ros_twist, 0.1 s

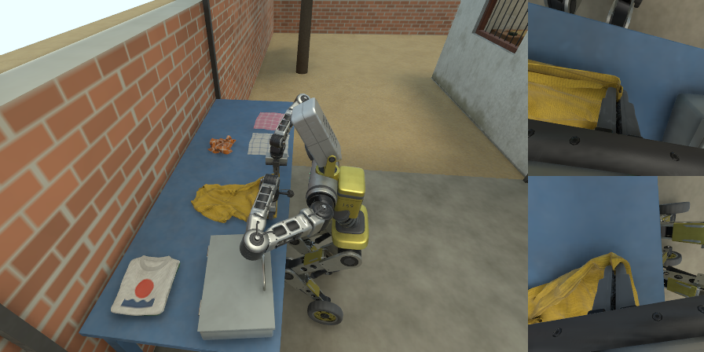R 297 -153 76, 0 0 -100, -99 -12 0, 2. L 259 149 76, 0 0 -100, -12 99 0, 3. Base. Camera 84 952 1013, 19 -74 -65, -97 -24 -1

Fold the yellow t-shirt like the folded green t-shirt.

right_twist: {linear: {x: 0.000, y: 0.000, z: 0.000}, angular: {x: 0.00, y: 0.00, z: 0.00}}
right_gripper: {position: 0.000}
left_twist: {linear: {x: 0.000, y: 0.000, z: 0.000}, angular: {x: 0.00, y: 0.00, z: 0.00}}
left_gripper: {position: 0.000}
cmd_vel: {linear: {x: -0.220, y: 0.000}, angular: {z: 0.00}}
